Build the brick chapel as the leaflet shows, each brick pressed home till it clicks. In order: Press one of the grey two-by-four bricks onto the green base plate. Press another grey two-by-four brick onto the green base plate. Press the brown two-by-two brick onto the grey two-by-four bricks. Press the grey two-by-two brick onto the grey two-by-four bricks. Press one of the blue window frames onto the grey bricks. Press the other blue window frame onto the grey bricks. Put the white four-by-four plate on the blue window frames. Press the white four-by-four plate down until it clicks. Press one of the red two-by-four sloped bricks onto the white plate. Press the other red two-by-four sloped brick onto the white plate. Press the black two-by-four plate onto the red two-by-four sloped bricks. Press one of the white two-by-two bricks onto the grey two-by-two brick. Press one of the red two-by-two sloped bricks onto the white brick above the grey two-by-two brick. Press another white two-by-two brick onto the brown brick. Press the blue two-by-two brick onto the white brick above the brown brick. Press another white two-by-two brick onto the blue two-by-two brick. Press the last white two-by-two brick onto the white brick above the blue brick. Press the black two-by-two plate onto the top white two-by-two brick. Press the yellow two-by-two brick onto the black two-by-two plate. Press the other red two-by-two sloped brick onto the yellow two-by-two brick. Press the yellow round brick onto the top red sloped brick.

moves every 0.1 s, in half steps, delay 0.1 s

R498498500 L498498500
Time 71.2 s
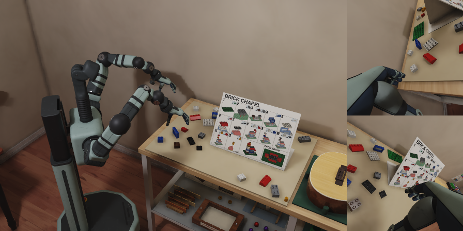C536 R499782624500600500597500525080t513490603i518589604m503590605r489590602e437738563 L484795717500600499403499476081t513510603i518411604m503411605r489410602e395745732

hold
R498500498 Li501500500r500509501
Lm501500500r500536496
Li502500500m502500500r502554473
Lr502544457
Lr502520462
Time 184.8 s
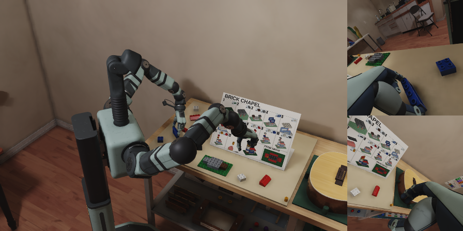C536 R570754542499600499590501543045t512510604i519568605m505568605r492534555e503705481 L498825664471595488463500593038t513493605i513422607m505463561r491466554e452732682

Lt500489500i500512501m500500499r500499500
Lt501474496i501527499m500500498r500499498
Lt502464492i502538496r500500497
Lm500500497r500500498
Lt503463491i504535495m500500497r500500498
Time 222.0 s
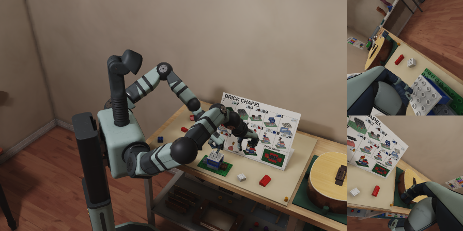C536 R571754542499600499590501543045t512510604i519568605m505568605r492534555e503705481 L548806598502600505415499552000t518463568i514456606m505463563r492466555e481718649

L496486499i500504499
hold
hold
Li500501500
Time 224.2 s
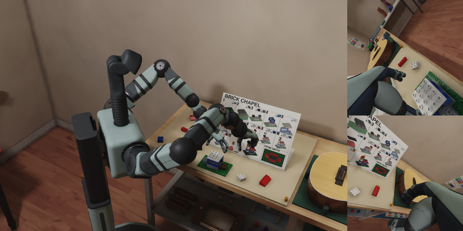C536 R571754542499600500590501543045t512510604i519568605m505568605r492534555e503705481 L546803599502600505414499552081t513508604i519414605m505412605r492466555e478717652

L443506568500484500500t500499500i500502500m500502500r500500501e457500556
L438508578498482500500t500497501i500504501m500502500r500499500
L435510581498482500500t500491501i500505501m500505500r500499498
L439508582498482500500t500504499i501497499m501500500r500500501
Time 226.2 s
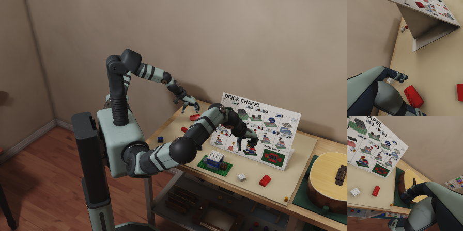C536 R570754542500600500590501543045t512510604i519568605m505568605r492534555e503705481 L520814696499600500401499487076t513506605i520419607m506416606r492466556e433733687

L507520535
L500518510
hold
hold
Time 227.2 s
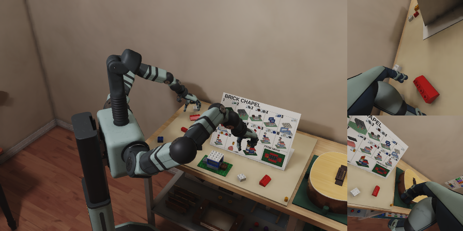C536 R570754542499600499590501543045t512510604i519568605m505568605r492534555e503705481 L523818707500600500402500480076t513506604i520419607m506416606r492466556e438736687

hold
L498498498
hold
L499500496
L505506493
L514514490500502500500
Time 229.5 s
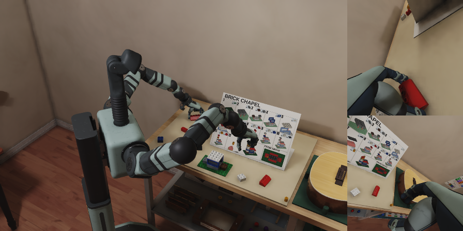C536 R570754542499600499590501543045t512510604i519568605m505568605r492534555e503705481 L528830703500600500401500484065t513499605i519421607m506423605r492466556e446741687

L498482498t500499500i501492498m500501500
L497466493t500487500i500499500m500506499r500500499
L490456474498504500500t501472497i500510502m499513498r500500497
L481452451498508500500t502462493i499518503m499519497
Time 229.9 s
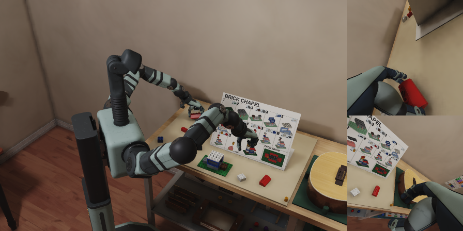C536 R570754542499600499590501543045t512510604i519568605m505568605r492534555e503705481 L527824701500600500401500486060t513494605i520419607m505423605r492466554e443738687

L477462426500512500500t502466493m500521496
L471476409502516500500t502465491i499515500m500525495r500500498
L470484404500518500500i499514500r500500498e475492502
L472484403500518500500t501465491r500500498e482494501
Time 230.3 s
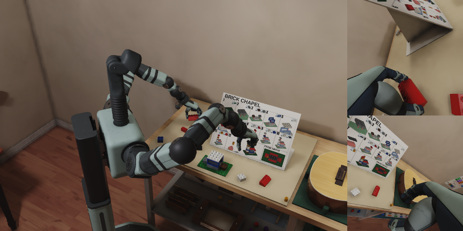C536 R570754542499600500590501543045t512510604i519568605m505568605r492534555e503705481 L521818682500600500400500497058t514493605i519422607m505423605r492466551e436734687

L479482400500518500500m500524495r500500498e496488497
L485482401500518500500
L491482400500518500500r500499498
L497482396498518502500
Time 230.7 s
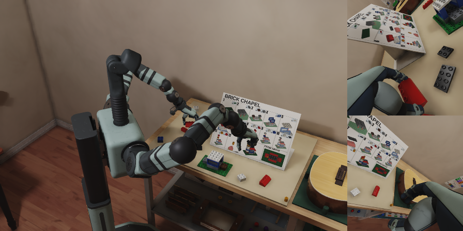C536 R570754542499600499590501543045t512510604i519568605m505568605r492534555e503705481 L518814660500600501401500511058t514493605i519422607m505423605r492466549e437730686

L505482400498518502500
L511482401500518500500r500499499
L517480401500518500500
L523480402500518500500
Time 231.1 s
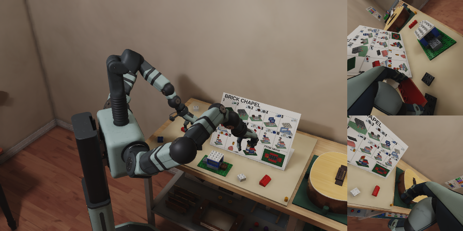C536 R570754542499600499591501543045t512510604i519568605m505568605r492534555e503705481 L520811638500600500403500524058t513493605i519422607m505423605r492465548e450722679

L531482403500518500500t500465492r500499499e570482454
L538482407498518500500e570488450
L544482411498518498500e567488445
L547482414500518498500e565490441
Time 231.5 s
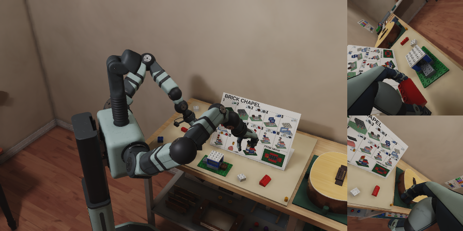C536 R570754542500600500591501543045t512510604i519568605m505568605r492534555e503705481 L529807617500600500407500537058t512493605i519422607m505423605r492464547e465718668

L551484417500518500500
L553486419500516500500
L550496425500516500500
L542508436498514498500
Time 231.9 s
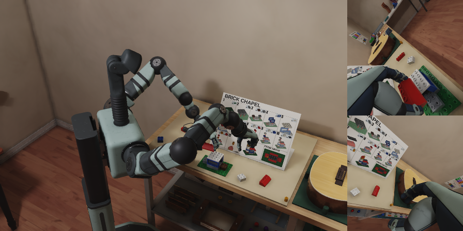C536 R570754542499600500591501543045t512510604i519568605m505568605r492534555e503705481 L541805599499600501413499549058t512493605i520422607m505423605r492464547e478718654

L524518461498508498500
L508522487
L500514502
hold
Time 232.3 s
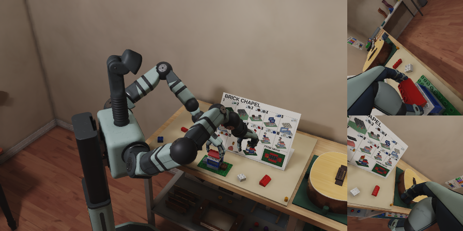C536 R570754542499600500591501543045t512510604i519568605m505568605r492534555e503705481 L545809594500600500415500552058t512493605i520422607m505423605r492464547e483721649

hold
hold
hold
hold
L495500503
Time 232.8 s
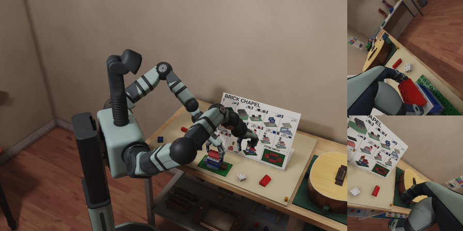C536 R570754542499600500590501543045t512510604i519568605m505568605r492534555e503705481 L544809594500600500415500552058t512493605i520422607m505423605r492464547e483721650

hold
hold
L498498502
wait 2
L497504504504502499500
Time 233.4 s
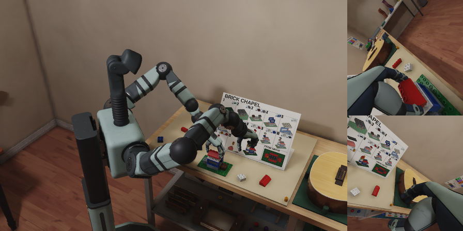C536 R570754542499600500590501543045t512510604i519568605m505568605r492534555e503705481 L544809594500600500415500552058t512493605i520422607m505423605r492464547e482721650

L495510503506504499500
L496510501
L496508501
L498506502
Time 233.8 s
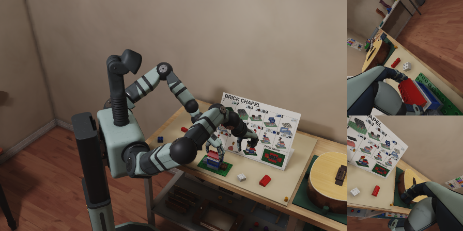C536 R570754542499600500590501543045t512510604i519568605m505568605r492534555e503705481 L544811595500600503416499554058t512493605i520422607m505423605r492464547e483722649

L498504502
hold
hold
L495506503t502465492
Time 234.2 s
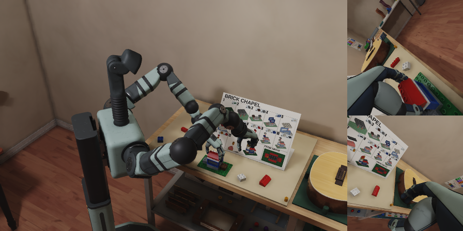C536 R570754542499600500590501543045t512510604i519568605m505568605r492534555e503705481 L544812595500600503416499554058t512493605i520422607m505423605r492464547e483722649

L495514503
L493518505
L493524505502500500500
L493530507
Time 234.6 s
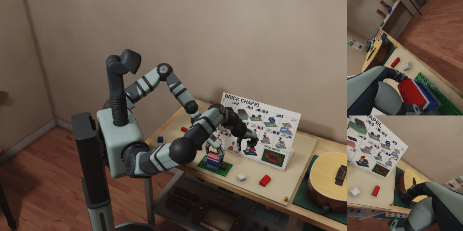C536 R570754542500600500590501543045t512510604i519568605m505568605r492534555e503705481 L544813595502600503416500554057t512493605i520422607m505423605r492464547e484723649

L493532507
Lt503464491i499514501m499521496
hold
hold
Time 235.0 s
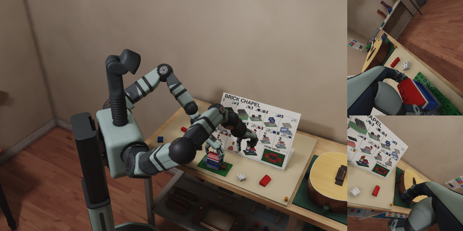C536 R570754542500600500590501543045t512510604i519568605m505568605r492534555e504705481 L544813595502600503416501554058t512493604i519422607m505423604r492464547e484723649

L495512503500500502500t501481498i500507501m500511500
L498500500500500500500t500501500i500501500m500501500
L500500498i500501500m501500500
L498500500i500499500
Lt500499500m500499500
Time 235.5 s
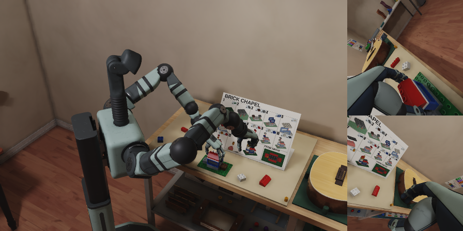C536 R571754542499600500590501543045t512510604i519568605m505568605r492534555e503705481 L544813594502600503416500554062t512496604i520422607m505422604r492464547e484723649

L496496499t500499500i500498500m500499500
L498484500t500504500i500496500m500495501e495498505
L498466498t500510500i500494499m500491501r500501504
L503446496t501514499i500494498
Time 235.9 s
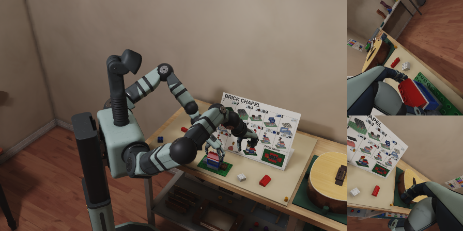C536 R570754542499600500591501543045t512510604i519568605m505568605r492534555e503705481 L544811594502600503416501554067t512498604i520417606m505418605r492464547e483721649

L505430493t501508500i500495499m500497500r500501504
L498436498t500502500i500496499m500501500r500501504
L491450507t500498501m500502500r500501504
L493472509m500502500
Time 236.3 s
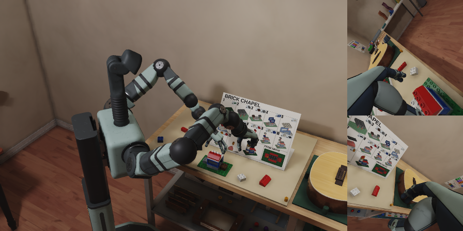C536 R570754542499600500591501543045t512510604i519568605m505568605r492534555e503705481 L545798593502600503416500554081t513508604i520412605m505414606r492466553e478714649

hold
Lt500499500r500500501
hold
Li500501500
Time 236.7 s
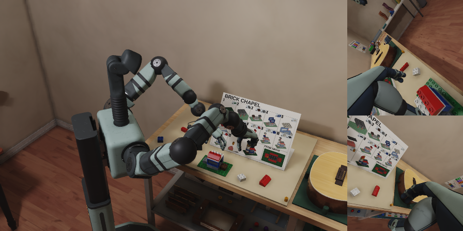C536 R570754542499600500590501543045t512510604i519568605m505568605r492534555e503705481 L544796594502600503416500554080t513506604i520411604m505415605r492466555e477713649

Li500502501
B502498497
Li500502501 B510493490
Li500503500 B520485480
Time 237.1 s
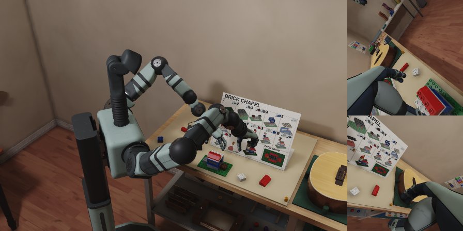C536 R571753540500600499591500541045t512510604i519568605m505568605r492534555e504705479 L546795593503600503416501555079t513506604i520413605m505415605r492466555e480713648

Li500502500 B529478470
B537471461
B543466455
B546463451
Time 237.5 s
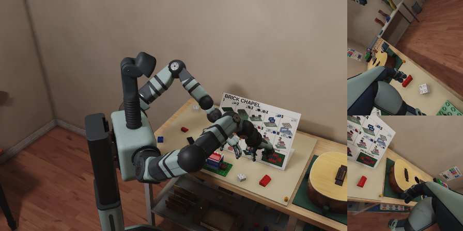C536 R588754517499600499595501531045t512510604i519568605m505568605r492534555e513705465 L568796572503600502423500564078t513506604i520415605m505415605r492466555e509714634

B546463450
B545463451
B542466455
B537471460
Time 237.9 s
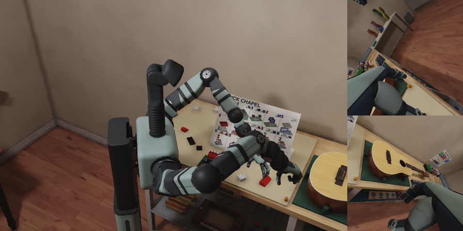C536 R603754484499600500599501516045t512510604i519568605m505568605r492534555e521705444 L592796542503600502434500575078t513506604i520415605m505415605r492466555e542713613

B531476467
B522483477
B511492489
hold
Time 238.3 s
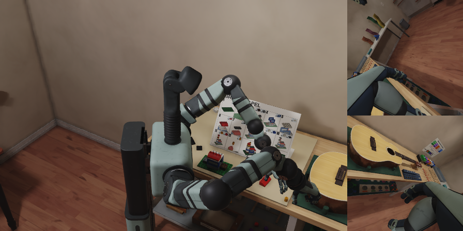C536 R610755466499600500600501509045t512510604i519568605m505568605r492534555e525705433 L603796525503600502439500579078t513506604i520415605m505415605r492466555e558713601

hold
hold
hold
hold
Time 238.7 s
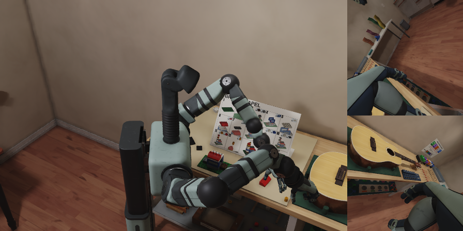C536 R608754468500600500600500509045t512510604i519568605m505568605r492534555e525705433 L602796526503600502439501579078t513506604i520415605m505415605r492466555e558713600

hold
hold
hold
hold
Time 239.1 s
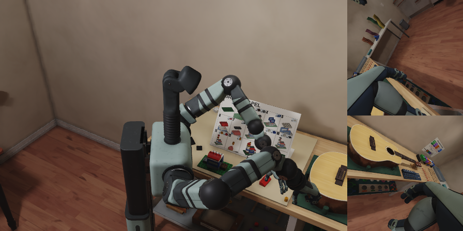C536 R609754468499600500600501509045t512510604i519568605m505568605r492534555e525705433 L602796526503600502439500579078t513506604i520415605m505415605r492466555e558713600

hold
L500504510500508500500
L501508522500518500500
L501512535500528502500
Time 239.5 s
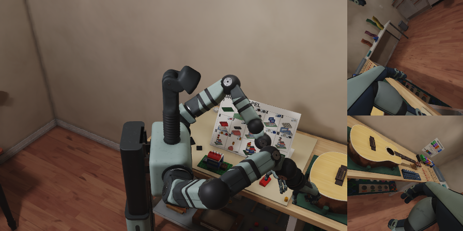C536 R609754467499600500600501509045t512510604i519568605m505568605r492534555e525705433 L603797528503600502445500583078t513506604i520415605m505415605r492466555e558714603

L504514543500534502500
L504516543498536500500
L502518543500536500500
L504516543500536502500
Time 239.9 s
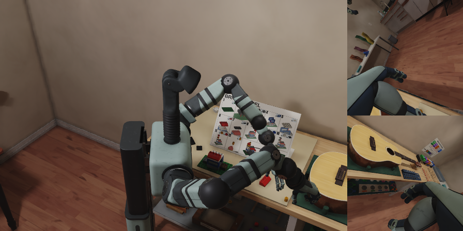C536 R609754468499600500600501509045t512510604i519568605m505568605r492534555e525705433 L604801537503600501469500595078t513506604i520415605m505415605r492466555e558718611

L504514541500536502500
L504516543500536502500
L504518543500536500500
L504518543500536500500
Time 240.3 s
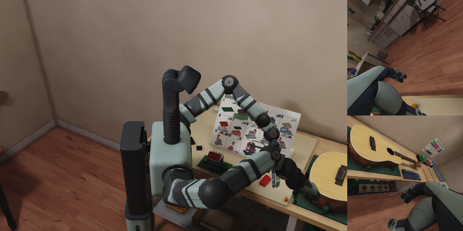C536 R609754468499600500600501509045t512510604i519568605m505568605r492534555e525705433 L605804546502600500496501600078t513506604i520415605m505415605r492466555e559722614

L502516543502536502500
L502516543502536502500
L504516541500536500500
L504516543500536500500
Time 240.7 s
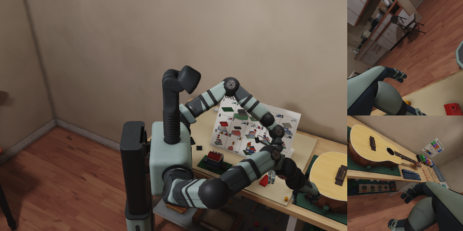C536 R609754468499600500600501509045t512510604i519568605m505568605r492534555e525705433 L606808555501600499524500597078t513506604i520415605m505415605r492466555e561724613

L504516543502536502500
L504516541502536502500
L502518541500536500500
L502518539500534500500
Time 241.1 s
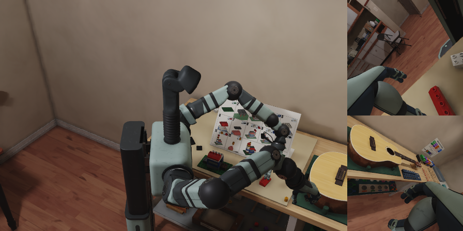C536 R609754468499600500600501509045t512510604i519568605m505568605r492534555e525705433 L607812565500600499550501586078t513506604i520415605m505415605r492466555e564728609

L503520535502532500500
L501524522502520500500
L498524512
L497516506500502500500
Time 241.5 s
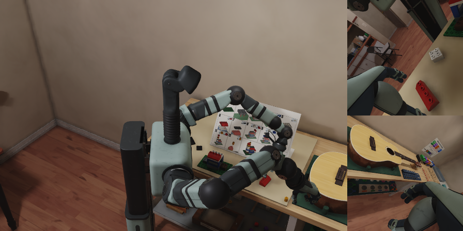C536 R609754468499600500600501509045t512510604i519568605m505568605r492534555e525705433 L608817570500600500563500578078t513506604i520415605m505415605r492466555e566732606

hold
hold
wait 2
L494508497
L491518493500502500500
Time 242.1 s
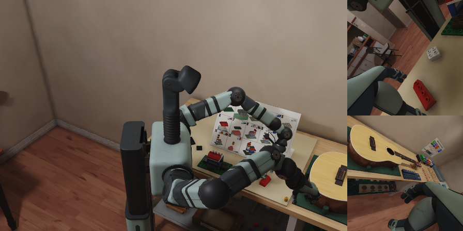C536 R609754468499600500600501509045t512510604i519568605m505568605r492534555e525705433 L608818570500600500563500577078t513506604i520415605m505415605r492466555e566732605

L489530490500506500500
L489534490
L491534495
L494530499500502498500
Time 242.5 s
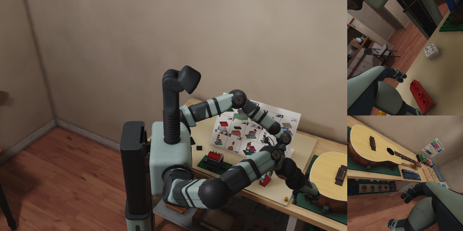C536 R609754468499600500600501509045t512510604i519568605m505568605r492534555e525705433 L606825568500600500565500576078t513506604i520415605m505415605r492466555e568736603

L496522501
L498516500
hold
L498502502
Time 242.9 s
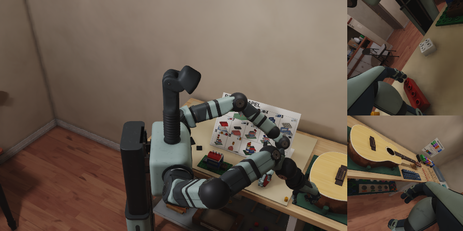C536 R609754468499600500600501509045t512510604i519568605m505568605r492534555e525705433 L606830568500600500566500575078t513506604i520415605m505415605r492466555e569739603

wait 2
Lt500498500i500502500m500501500
L498498502500500502500t500494500i500506500m500504500
Lm500504500
Lt500495500i500505500m500504500
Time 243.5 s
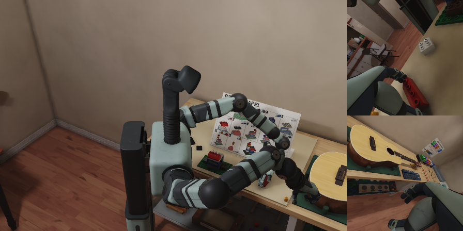C536 R609754468499600500600501509045t512510604i519568605m505568605r492534555e525705433 L606830568499600500566500575071t513502605i520420605m505418605r492466555e569739603

Lt500495500i500505500m500505500
L496496499t500495500i500505500m500505500
L498482500t500495500i500505500m500505500
L502466502500498498500t499500500i501500500m500505500
